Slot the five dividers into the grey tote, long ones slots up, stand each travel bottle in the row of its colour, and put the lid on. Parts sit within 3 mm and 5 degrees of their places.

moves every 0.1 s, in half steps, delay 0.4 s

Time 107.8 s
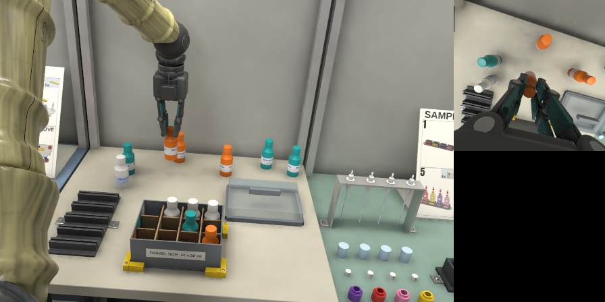C528 R470619499500600501600500496019e432502402

R494498398e481450441
R494500398e482454443
R494500398e485456442
R496498397e489458441
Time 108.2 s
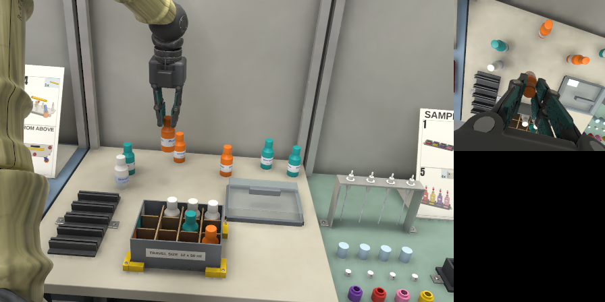C528 R469608485500600501600500496019e429490391

R496498397498498501500e491462440
R494500398e491464440
R494500398
R494500398
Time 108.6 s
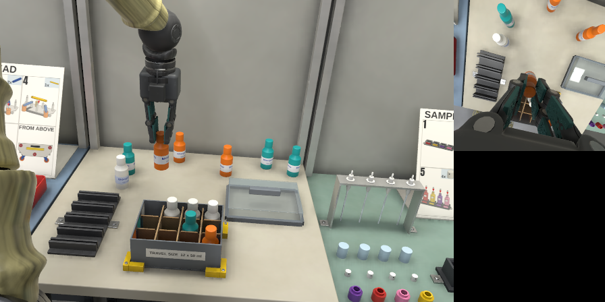C528 R468608462500600501600500496019e425479377

R494500400
R495500410
R494504423e494482456
R496510443e494490473
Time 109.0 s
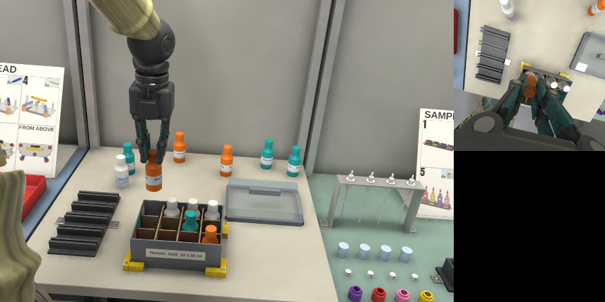C528 R467608440500600501600500497019e424470363

R497514461e501494487
R499514482e504500501
R500512494e504502507
Re504502505
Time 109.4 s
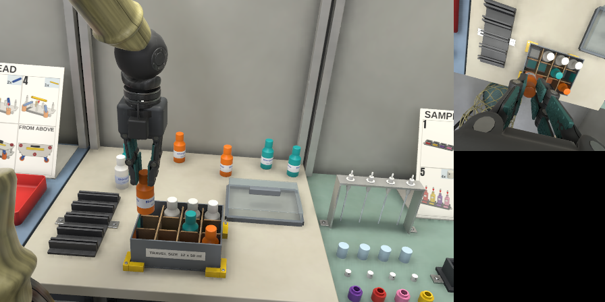C528 R466609421500600501600500497019e423464350

hold
hold
R500500500
hold
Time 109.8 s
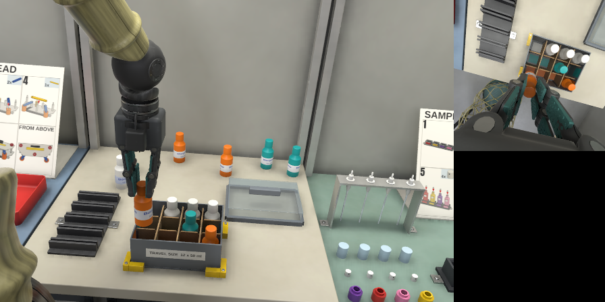C528 R465612417500600500600500497019e424463349

hold
hold
R501522502
R501548504498498501500
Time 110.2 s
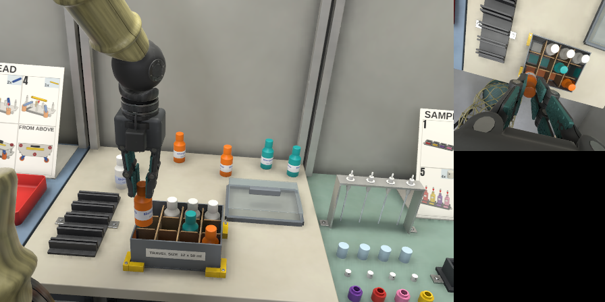C528 R466612417500600500600500497019e424463349

R501568504
R501574502500500500500e528526561
R499570498e525528559
R497560497
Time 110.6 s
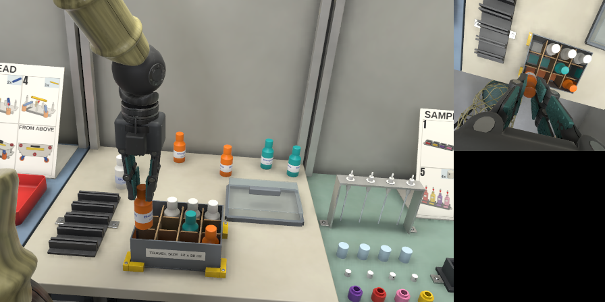C528 R466615417500600500600500497019e425464351

R499544498
R499528498
R499512498
hold
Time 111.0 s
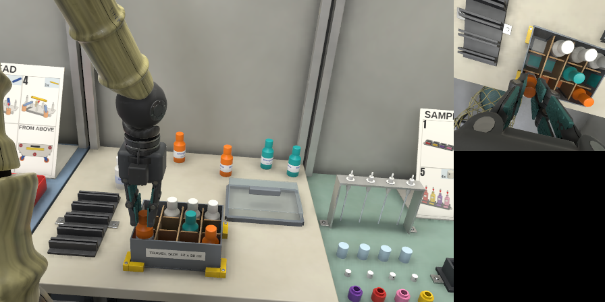C528 R466631418500600499600500497019e431469365

hold
hold
R498504501500500500511
hold
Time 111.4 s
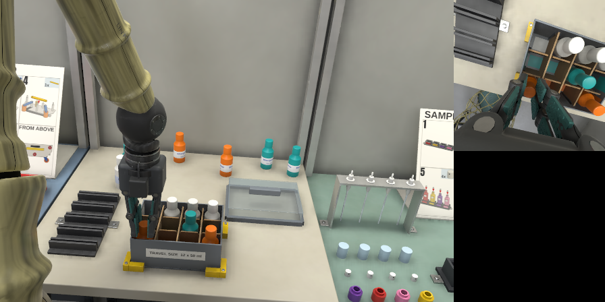C528 R466636417500600500600500497019e435472370

hold
hold
hold
hold
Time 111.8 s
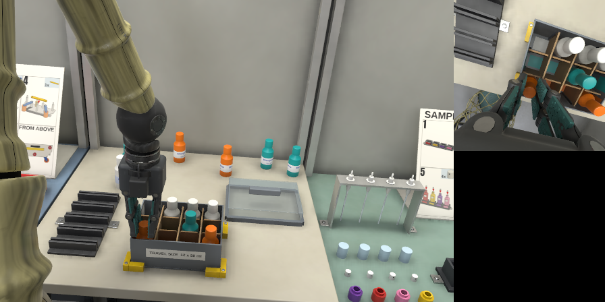C528 R466636418500600500600500497029e436472370

hold
R500470500
R497442505
R485436529
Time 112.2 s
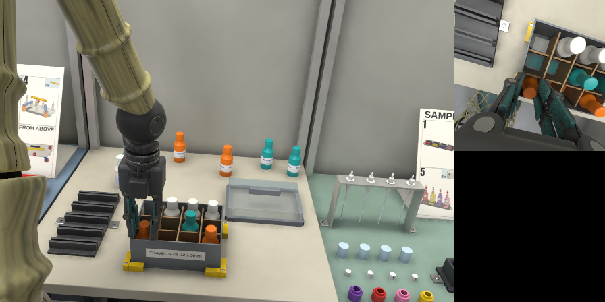C528 R466637418500600500600500497031e436472370

R474452562500500500512
R466478591e448526521
R462498600
R461504603
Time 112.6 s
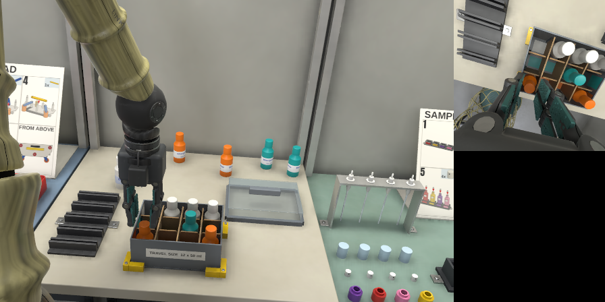C528 R465629419500600500600500497031e433469365

R460504601
R460504601
R459506603e470548548
R459504603
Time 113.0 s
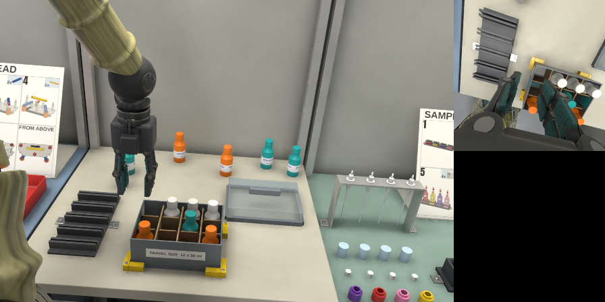C528 R457624438500600499600500497043e422474368

R460504601502500499500
R464504592
R467504582
R475502563e490536530
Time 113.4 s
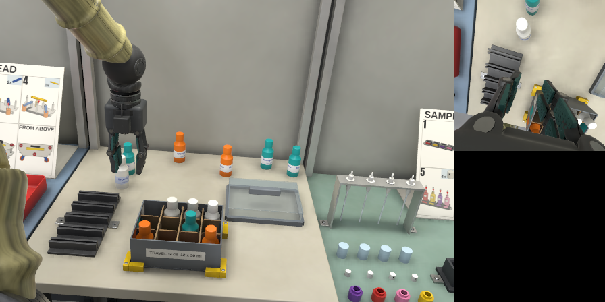C528 R449625461500600499600500497043e416484379

R482502545
R490506524
R498510507
R500508500
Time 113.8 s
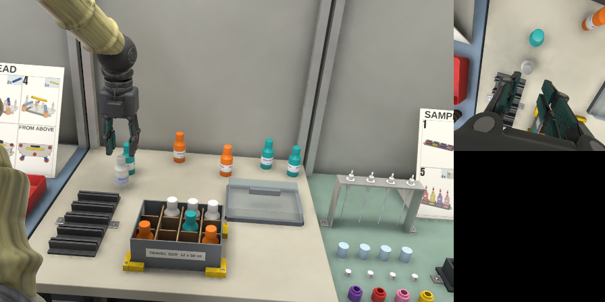C528 R441626481500600499600500497043e412494389

hold
hold
hold
hold
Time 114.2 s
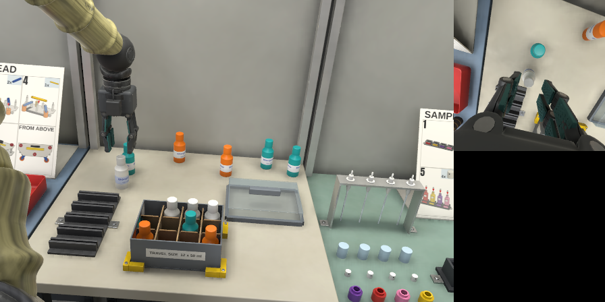C528 R440628485500600500600500497043e411499392

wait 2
R500522500500502500500
R498544501
R498546501
R499532502
R500514500
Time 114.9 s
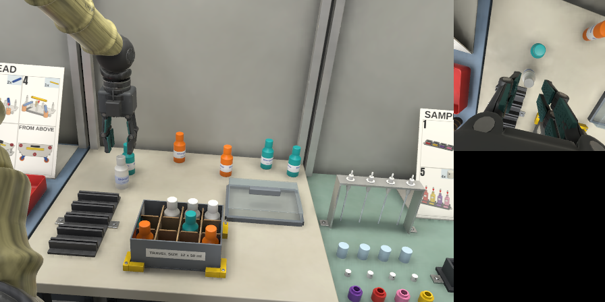C528 R439628485500600500600500497043e411498392

R499504498
hold
R500500500500502500460
R500500500500502500460
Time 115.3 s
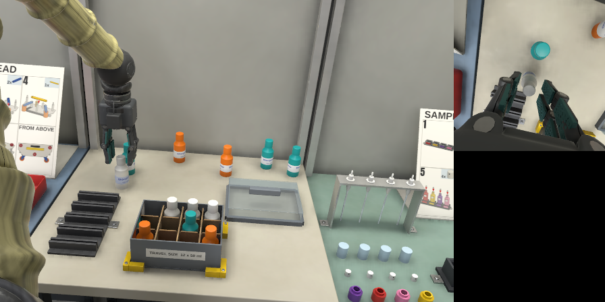C528 R439637486500600500600500496043e412503396

R500500500500500500460
R499500498500500500474
hold
hold
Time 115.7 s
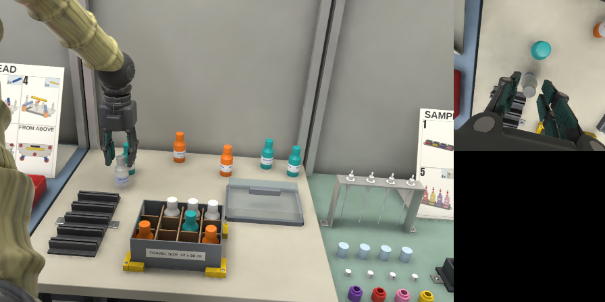C528 R439637485500600500600500495042e412503396

hold
hold
R500472500
R500440500e491474476
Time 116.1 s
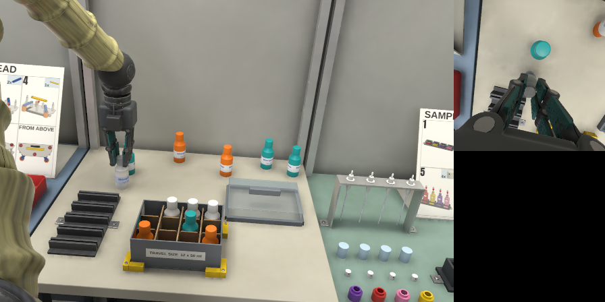C528 R439638485500600500600500495019e412503396

R499412498
R499400496
R508402485
R520414467
R535448440500498500500e507452450
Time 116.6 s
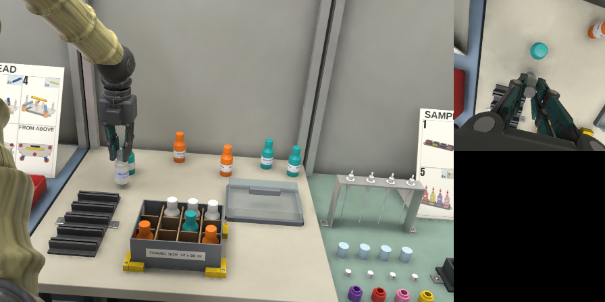C528 R439634486500600500600500495019e411500394

R547480418
R551498410
R555500409
R555500409498498499500e521462459
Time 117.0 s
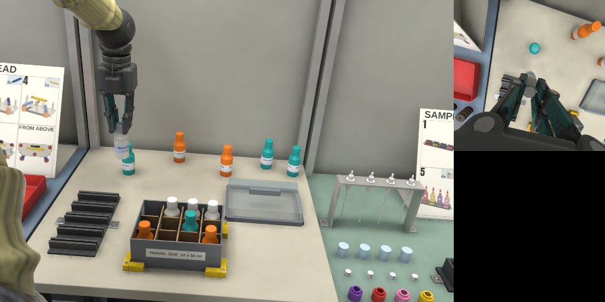C528 R441611482500600500600500495019e412489383

R553500410e521466459
R547502416e523470464
R542504428e523474471
R533508447e518484482
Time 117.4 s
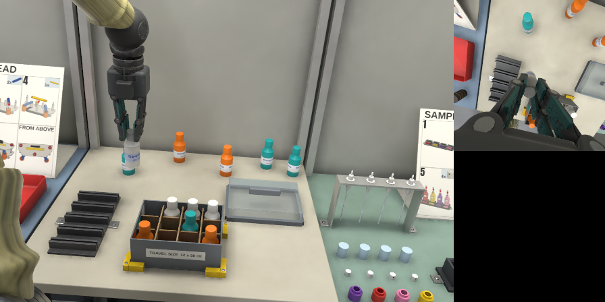C528 R452608463500600501600500496019e416478373

R521514463e513494494
R509514481e507500502
R503512495e504504507
Re502504506
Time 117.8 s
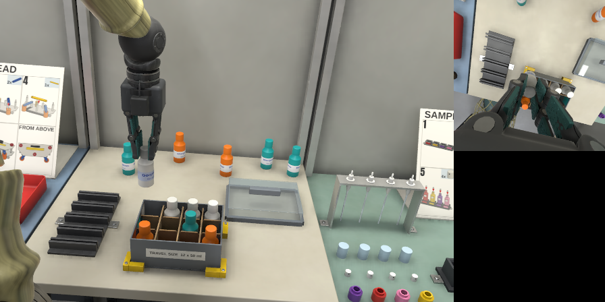C528 R463609445500600500600500497019e422471364

R500502500
hold
hold
hold
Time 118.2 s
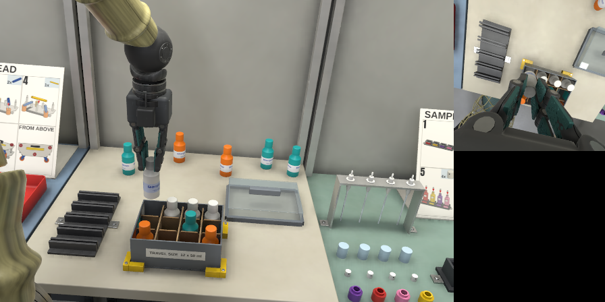C528 R466612440500600500600500497019e424470364

hold
hold
R499522498498500501500
R499548498
R501568502
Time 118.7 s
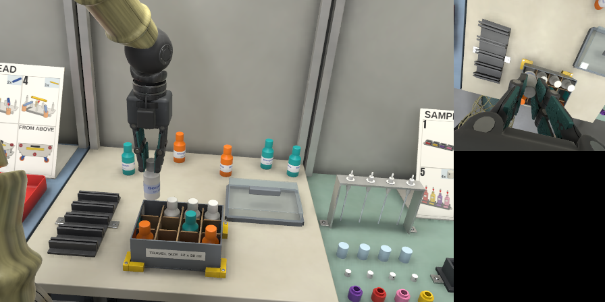C528 R466612440500600500600500497019e424470364

R500574500e518528549
R498568499e517528545
R498558499e517524539
R499542498e515518529
